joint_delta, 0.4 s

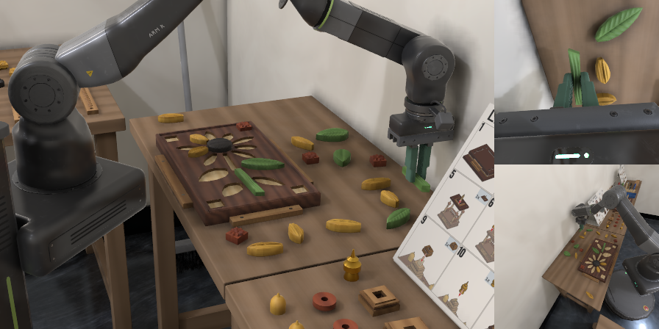R joints 54 64 50 0 66 80, 408 -586 60, 0 0 -100, -73 69 0, 11. Torso joints 424. Camera -822 -928 679, 78 45 -44, 50 -86 0

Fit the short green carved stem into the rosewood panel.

R465379683500441535496
